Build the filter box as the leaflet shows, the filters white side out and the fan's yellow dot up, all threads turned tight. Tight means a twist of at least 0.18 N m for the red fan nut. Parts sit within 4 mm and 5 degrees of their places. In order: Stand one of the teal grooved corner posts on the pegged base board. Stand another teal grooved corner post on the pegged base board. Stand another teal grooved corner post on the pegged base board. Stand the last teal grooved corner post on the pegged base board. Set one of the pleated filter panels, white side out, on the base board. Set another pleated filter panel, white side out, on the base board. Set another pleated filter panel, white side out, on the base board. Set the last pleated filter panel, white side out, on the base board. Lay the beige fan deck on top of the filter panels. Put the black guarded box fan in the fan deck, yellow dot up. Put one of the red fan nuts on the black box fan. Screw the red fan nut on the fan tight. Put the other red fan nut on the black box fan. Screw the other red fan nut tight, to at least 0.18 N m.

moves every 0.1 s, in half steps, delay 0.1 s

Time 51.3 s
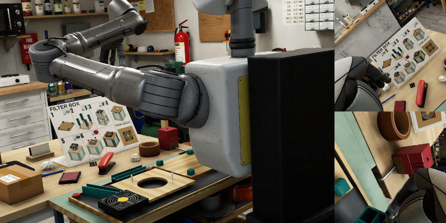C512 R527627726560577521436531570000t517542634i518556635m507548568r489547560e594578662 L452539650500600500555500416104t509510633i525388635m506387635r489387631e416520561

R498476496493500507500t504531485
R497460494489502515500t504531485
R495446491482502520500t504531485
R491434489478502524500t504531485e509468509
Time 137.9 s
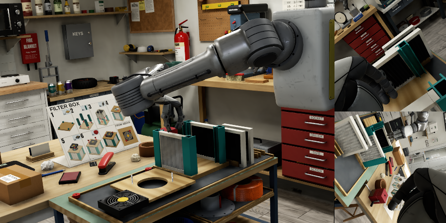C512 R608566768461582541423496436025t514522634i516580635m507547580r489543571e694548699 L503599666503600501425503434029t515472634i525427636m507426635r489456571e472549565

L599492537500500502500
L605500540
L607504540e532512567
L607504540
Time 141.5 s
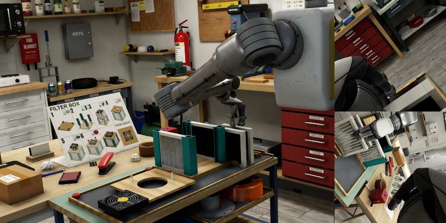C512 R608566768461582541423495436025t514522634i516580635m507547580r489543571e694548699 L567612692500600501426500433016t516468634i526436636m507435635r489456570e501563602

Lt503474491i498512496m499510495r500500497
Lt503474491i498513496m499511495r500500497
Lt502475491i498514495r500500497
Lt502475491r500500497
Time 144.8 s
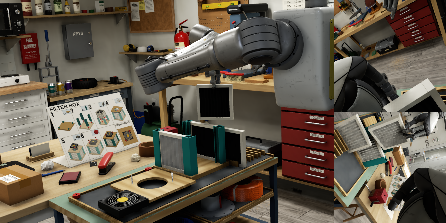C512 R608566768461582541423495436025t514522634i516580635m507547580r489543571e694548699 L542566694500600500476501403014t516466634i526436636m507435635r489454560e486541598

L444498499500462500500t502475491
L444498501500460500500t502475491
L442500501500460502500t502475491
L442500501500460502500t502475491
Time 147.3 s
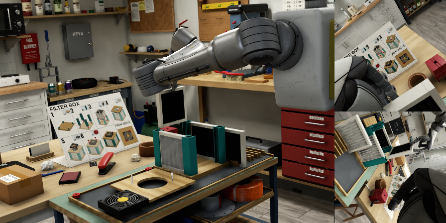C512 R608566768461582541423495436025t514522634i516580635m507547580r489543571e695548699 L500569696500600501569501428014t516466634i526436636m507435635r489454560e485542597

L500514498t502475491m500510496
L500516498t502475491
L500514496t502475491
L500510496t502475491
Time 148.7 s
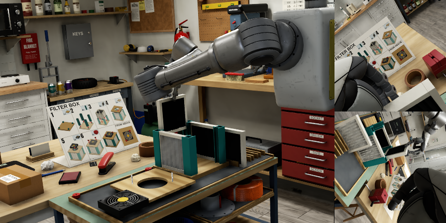C512 R608566768461582541423495436025t514522634i516580635m507547580r489543571e695548699 L500581697500600501569501428014t516466634i526436636m507435635r489454560e487550595

L500582496t502475491e513538491
L500580496t502475491e513534491
L500578496t502475491e515536493
L500564496t502475491e514532495
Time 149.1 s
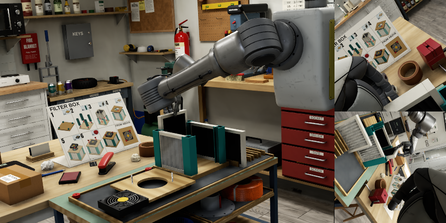C512 R608566768461582541423495436025t514522634i516580635m507547580r489543571e695548699 L500598697500600500569501428014t516466634i526436636m507435635r489454560e489558592

L500548496t502475491e512524497
L500530496t502475491
L500516496t503475491
L500504498t503475491
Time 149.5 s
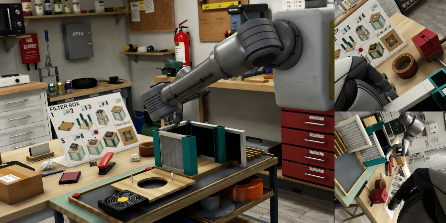C512 R608566768461582541423495436025t514522634i516580635m507547580r489543571e695548699 L500607696500600501569501428014t516466634i526436636m507435635r489454560e491562591

Lt503475491
Lt503475491
Lt503475491
Lt502481494i497511496m499508497
Lt501493498i499504499m500503499
Lt500501500i501500500m500499500
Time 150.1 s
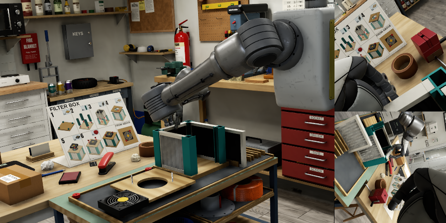C512 R608566768461582541423495436025t514522634i516580635m507547580r489543571e694548699 L500608697500600501569501428015t516467634i525436636m507435635r489454560e491562591

L498500496i501499500
Lm500499500
Lt500500499i500499500m500499500
Lt500502500i499497500m500497500
Lt499506500i500491500m500493500r500501503
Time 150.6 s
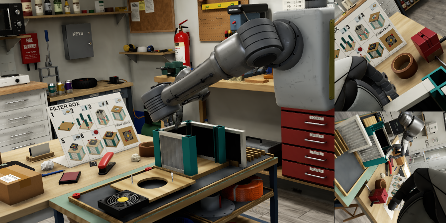C512 R608566768461582541423495436025t514522634i516580635m507547580r489543571e694548699 L500608696500600501569501428020t515469634i526433636m507432635r489454560e491562591

Lt499506501i499492500m500493500r500501505
Lt499503500r500501507
Lt500499500r500501506
Lt500499500m499500500r500501505
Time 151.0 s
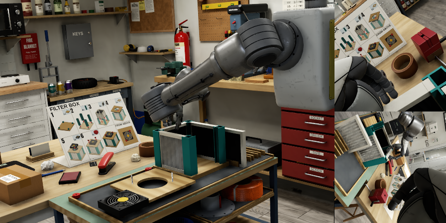C512 R608566768461582541423495436025t514522634i516580635m507547580r489543571e694548699 L500608696500600501569501428032t515474634i525426636m507426635r489455567e491562591

Lr500501504
L500488498
L500476496
L504458496500502500500
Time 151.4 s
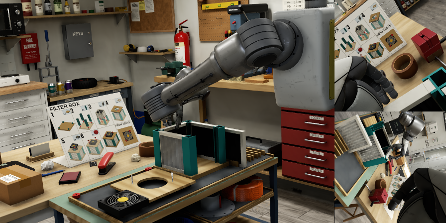C512 R608566768461582541423495436025t514522634i516580635m507547580r489543571e695548699 L500606696500600501569501428031t515473634i525426636m506426635r489456571e491561591

L512448495500508500500t500499500i500502500
L525452492498518502500m500501500
L535468487498526504500t500499500
L545484486498532504500e488484497
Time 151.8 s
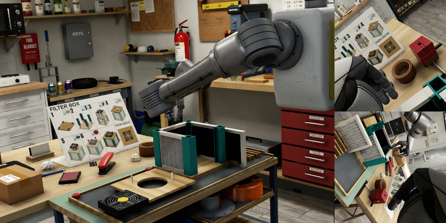C512 R608566768461582541423495436025t514522634i516580635m507547580r489543571e695548699 L504597695498600500561501420029t515472634i525427636m506427635r489456571e488557591

L550494484496538504500
L554498485495540506500
L554498483497540506500
L554500483498540504500
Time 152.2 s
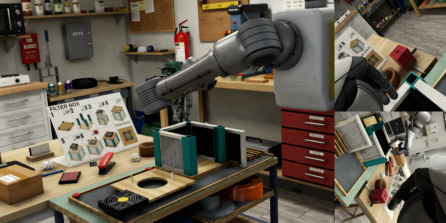C512 R608566768461582541423495436025t514522634i516580635m507547580r489543571e694548699 L515597693494600499536501407029t515472634i525427636m506427635r489456571e486555590

L552500483498538504500
L554500485497538506500
L554500483499540506500
L554500483500540504500
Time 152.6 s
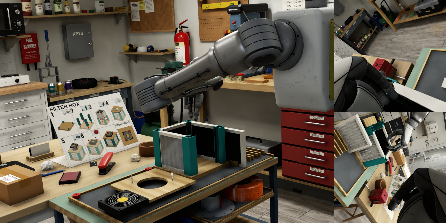C512 R608566768461582541423495436025t514522634i516580635m507547580r489543571e694548699 L526597690489599500509501400029t515472634i525427636m506427635r489456571e485554589

L554500483500540504500e496484504
L554500483499540506500
L552500483501540506500
L552502483502538504500
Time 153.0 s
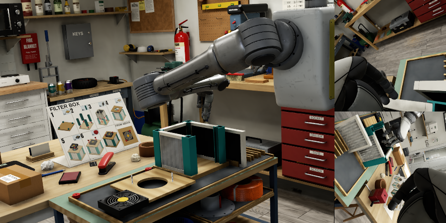C512 R608566768461582541423495436025t514522634i516580635m507547580r489543571e694548699 L537598687485599504480500402029t515472634i525427636m506427635r489456571e484551590

L552502483502538504500
L552502481501540506500
L552502483503540506500
L552504483504540504500
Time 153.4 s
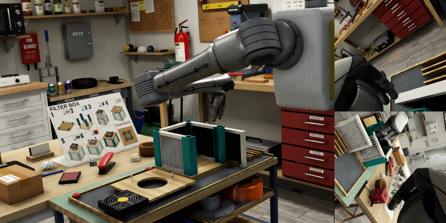C512 R608566768461582541423495436025t514522634i516580635m507547580r489543571e694548699 L547598684482598510454500411029t515472634i525427636m506427635r489456571e485550591

L552506483502538504500
L548508482504538504500
L544510484504534502500
L533510487502526502500
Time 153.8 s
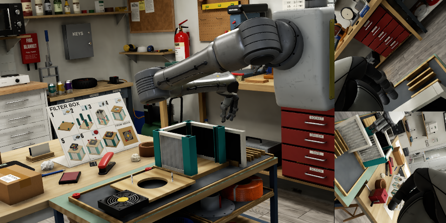C512 R608566768461582541423495436025t514522634i516580635m507547580r489543571e694548699 L557600681482597517432500427029t515472634i525427636m506427635r489456571e485548594

L521508490502518502500
hold
L502500496
L500498498
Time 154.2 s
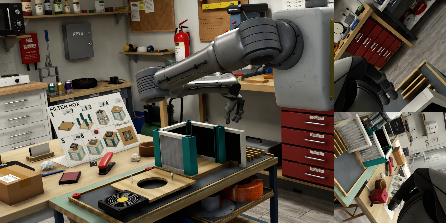C512 R608566768461582541423495436025t514522634i516580635m507547580r489543571e694548699 L560602681483597519426500433029t515472634i525427636m506427635r489456571e486548594

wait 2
L500506496500502500500
L500518496
L500530496
L500536496
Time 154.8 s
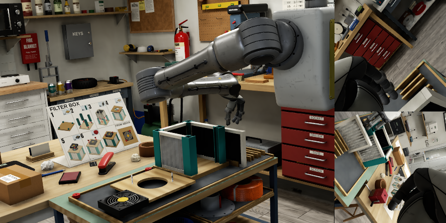C512 R608566768461582541423495436025t514522634i516580635m507547580r489543571e694548699 L560604681483597519426500433029t515472634i525427636m506427635r489456571e486550594

L500534496
L500526496
L500518496
L500510498
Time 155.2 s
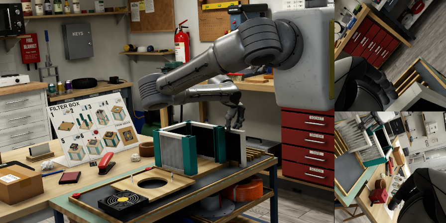C512 R608566768461582541423495436025t514522634i516580635m507547580r489543571e694548699 L560611680483597519426500433029t515472634i525427636m506427635r489456571e488554593

L500504498
hold
hold
Lt500498500i500503500m500502500
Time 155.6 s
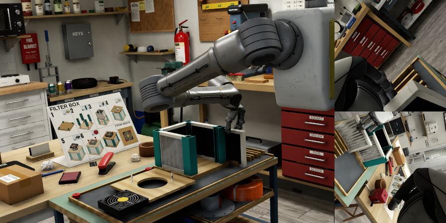C512 R608566768461582541423495436025t514522634i516580635m507547580r489543571e694548699 L560612680483597519426500433029t515472634i525427636m506427635r489456571e488555593

Lt501495500i500507500m500505500
Lm500505500
Lt501496500i500507499m500505500
Lt501496500i500507499m500505500
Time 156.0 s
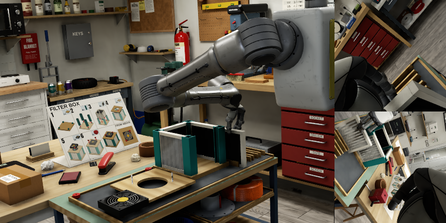C512 R608566768461582541423495436025t514522634i516580635m507547580r489543571e694548699 L560612680483597519426500433019t515468634i526434636m506432635r489456571e488555593

Lt500501500i500501500m500505500
Lm500505500
Lt501489497i499506498m500503498r500500499
Lt503477493i498511496m500506496r500500497
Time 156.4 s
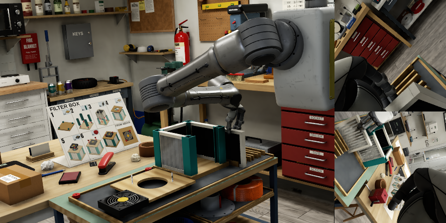C512 R608566768461582541423495436025t514522634i516580635m507547580r489543571e694548699 L560612680483597519426500433017t515469634i526436636m507436636r489456571e488555593

Lt503471490i498513495m500510494
Lt503473491i498514495r500500497
Lt503474491m499511495r500500497
Lt503474491r500500497
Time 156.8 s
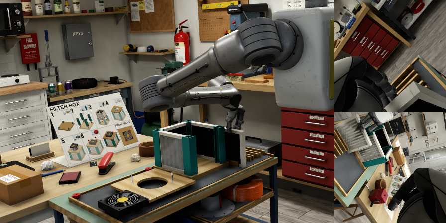C512 R608566768461582541423495436025t514522634i516580635m507547580r489543571e694548699 L560612680483597519426500433014t516466634i527436636m507435635r489456567e488555593

L500492498t503474491r500499497
L500482498t503474491r500499497
L500460498t503474491r500499497e491466511
L500436496t503474491r500499497
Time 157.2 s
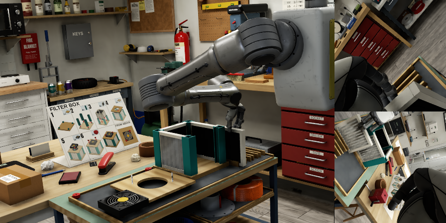C512 R608566768461582541423495436025t514522634i516580635m507547580r489543571e694548699 L560609681483597519426500433014t516466634i527436636m507435635r489455563e487552593

L500414496t503474491
L498400498t503474491r500499498
L498392498t503474491
L500392496t503474491
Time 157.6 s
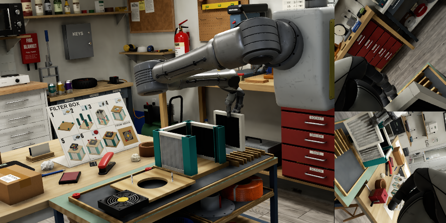C512 R608566768461582541423495436025t514522634i516580635m507547580r489543571e694548699 L560589681483597519426500433014t516466634i527436636m507435635r489454560e484538596

L500394496t503474491
L500398498t503474491
L500418498t503474491
L500444496t503474491e499452506
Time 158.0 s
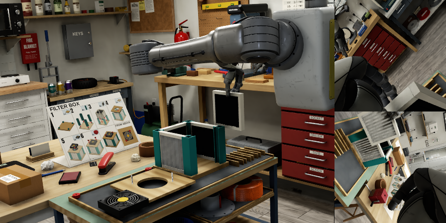C512 R608566768461582541423495436025t514522634i516580635m507547580r489543571e694548699 L560569681483597519426500433014t516466634i527436636m507435635r489454560e482524598

L500472496t503474491
Lt503474491
Lt503474491
Lt503474491
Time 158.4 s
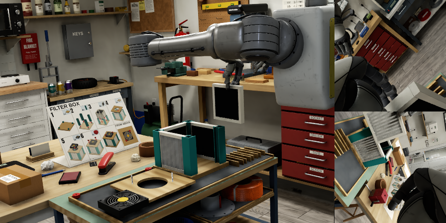C512 R608566768461582541423495436025t514522634i516580635m507547580r489543571e694547699 L560566680483597519426500433014t516466634i527436636m507435635r489454560e482520598

L498496496500502500500t503474491
L497496494500506500500t503474491
L493498491500510500500t503474491
L485498489500518500500t503474491
L477498484500526500500t503474491
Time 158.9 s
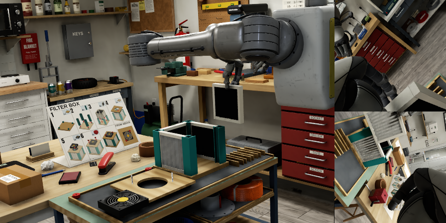C512 R608566768461582541423495436025t514522634i516580635m507547580r489543571e694547699 L559566680484597520422500437014t516466634i527436636m507435635r489454560e480519596

L472498479500534500500t504474491
L470500477500536500500t504474490
L470500477500538500500t504474490
L470500479500538500500t504474490i496515494
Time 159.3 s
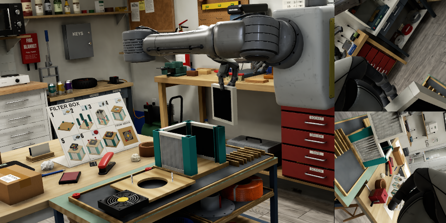C512 R608566768461582541423495436025t514522634i516580635m507547580r489543571e694547699 L554566676489597523409500457014t516466634i527436636m507435635r489454560e476514590

L470498479500538500500t504475491
L470498479498538500500t504475491
L472500479498538500500t504475491
L472500479500538500500t504475491
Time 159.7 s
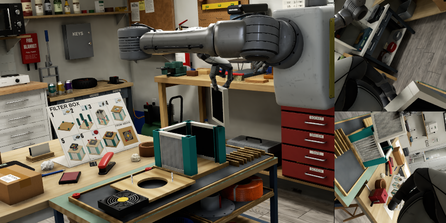C512 R608566768461582541423495436025t514522634i516580635m507547580r489543571e694547699 L548566673496597525401500484014t516466634i525436636m507435635r489454560e474514587

L470500479500538500500t504475491
L470500479500538500500t503475491
L470500479498538502500t503475491
L470500479498538502500t503475491
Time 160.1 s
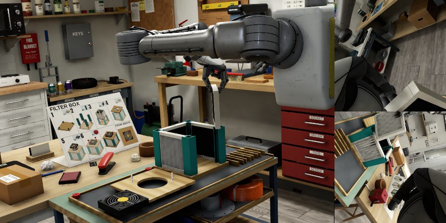C512 R608566768461582541423495436025t514522634i516580635m507547580r489543571e694547699 L542567669503596526401501511014t516466634i525436636m507435635r489454560e474517586

L470500479500538500500t503475491
L470502479500538500500t503475491
L470502479500538502500t503475491e507504513
L470502479498538502500t503475491e509500517
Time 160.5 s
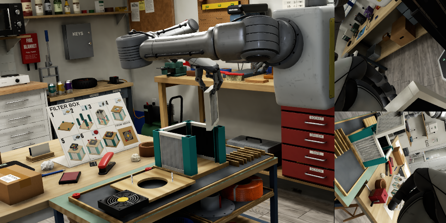C512 R608566768461582541423495436025t514522634i516580635m507547580r489543571e695547699 L536567665511596525407501537014t516466634i525436636m507435635r489454560e474519586

L470500481498538502500t503475491e509498517
L472502481500538502500t503475491
L472500481500536504500t503475491
L476504482500530502500t503475491
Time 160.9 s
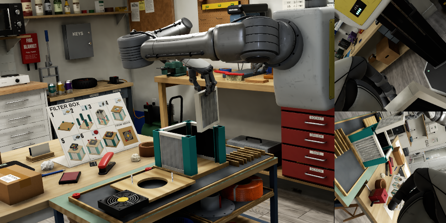C512 R608566768461582541423495436025t514522634i516580635m507547580r489543571e695548699 L530567662517596521420500561014t516466634i525436636m507435635r489454560e475519588

L481502486500522502500t503475491
L489502491498516502500t503475491
L495500493t503475491
L498498496500502502500t503475491
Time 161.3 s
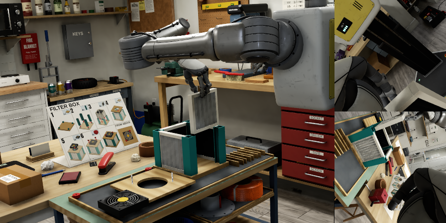C512 R608566768461582541423496436025t514522634i516580635m507547580r489543571e695548699 L527568660519597518431501572014t516466634i525436636m507435635r489454560e476520590

L498498496t503475491
Lt503475491
Lt503475491
Lt503475491
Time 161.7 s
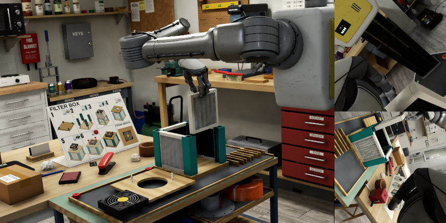C512 R608566768461582541423495436025t514522634i516580635m507547580r489543571e695548699 L527568660518597518431500572014t516466634i525436636m507435635r489454560e476519590

Lt503475491
L500500496500502500500t503475491
L501504494t503475491
L501508494500504500500t502475491
L499512494t502475491
L500516496t502475491
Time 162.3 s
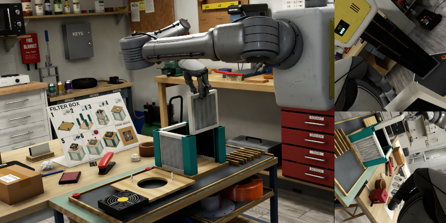C512 R608566768461582541423495436025t514522634i516580635m507547580r489543571e695548699 L527569659519597517432500573014t516466634i525436636m507435635r489454560e476521590

L500516496t502475491
L500512496t502475491
L500508496t502475491
Lt502475491
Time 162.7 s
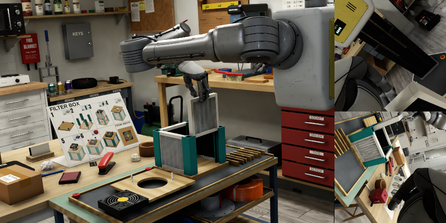C512 R608566768461582541423495436025t514522634i516580635m507547580r489543571e695548699 L527573659519597517432500573014t516466634i525436636m507435635r489454560e476522590

Lt502475491
Lt502475491
Lt502475491
L500506498t502475491
L500518498t502475491
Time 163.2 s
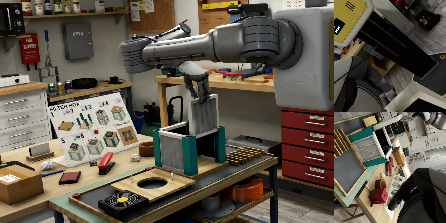C512 R608566768461582541423495436025t514522634i516580635m507547580r489543571e695548699 L527574659519597517432500573014t516466634i525436636m507435635r489454560e477523590

L500540496t502475491e504516504
L500560496t502475491
L498574498t502475491
L500580498t502475491
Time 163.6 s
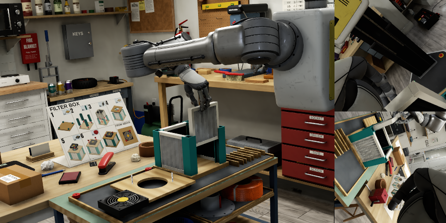C512 R608566768461582541423495436025t514522634i516580635m507547580r489543571e694548699 L527585659519597517432500573014t516466634i525436636m507435635r489454560e477529590

L500580496t502475491i498515494
L500578496t502475491
L500570496t502475491e514538505
L500556498t502475491e512526505
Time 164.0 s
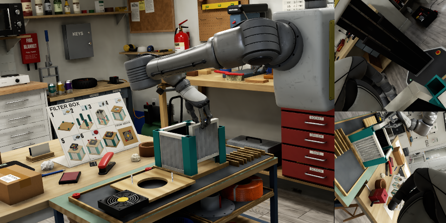C512 R608566768461582541423495436025t514522634i516580635m507547580r489543571e695548699 L527602659519597517432500573014t516466634i526436636m507435635r489454560e480538590

L500538498t502475491
L500522496t502475491
L500510496t502475491
Lt502475491
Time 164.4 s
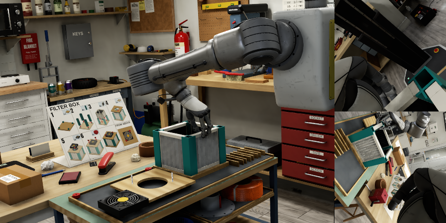C512 R608566768461582541423495436025t514522634i516580635m507547580r489543571e695548699 L527608659519597517432500573014t516466634i526436636m507435635r489454560e481541590

Lt502475491
Lt502475491
Lt502475491
Lt501487497i499507498m500505498
Lt500501500i500501500m500501500
Li500499500m500499500
hold
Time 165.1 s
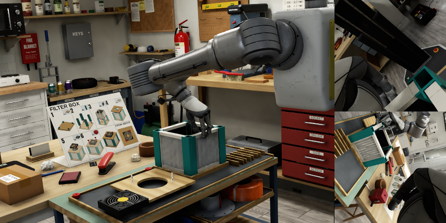C512 R608566768461582541423495436025t514522634i516580635m507547580r489543571e694548699 L527608659519597517432500573018t515469634i526435636m507434635r489454560e481541590

Lt500500499i500499500m500499500
Li500499500m500499500
Lt499504500i500495500m500495500r500500501
Lt499507500i499491499m500492500r500502505
Lt499504501r500503507
Lt500501500i500496500m500497500r500502507
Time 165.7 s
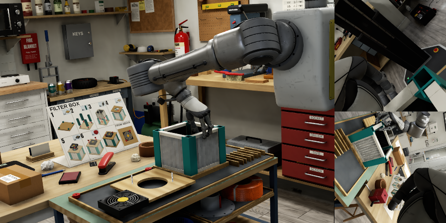C512 R608566768461582541423495436025t514522634i516580635m507547580r489543571e694548699 L527608659519597517432500573030t515474634i526428635m507427635r489455563e481541590

Lr500501506
hold
L500494498
L500484498r500500501
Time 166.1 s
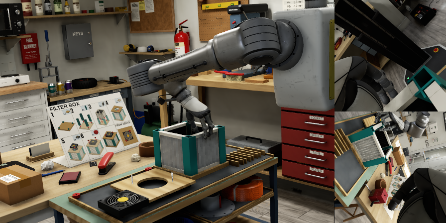C512 R608566768461582541423495436025t514522634i516580635m507547580r489543571e695548699 L527608659519597517432500573031t515473634i526425636m507426635r489457570e481541590

L497468494
L491452485
L477452468498500502500t499503500i500497500m500496500
L461466446495500506500t499507500i500493500m500493500e473470465
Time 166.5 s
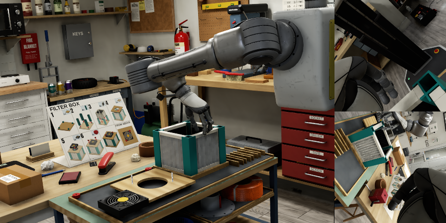C512 R608566768461582541423495436025t514522634i516580635m507547580r489543571e695548699 L526601658518597517432500573031t515473634i526425636m507426635r489457571e478537587

L446486427493500507500t498510500i500490500m500490500e469476449
L437504416493502507500t498511500i500490500m500490500e468486435
L434518410491502507500t498511500i500490500m500489500e472496433
L432526409491500507500t498510500i500490500m500490500e476498434
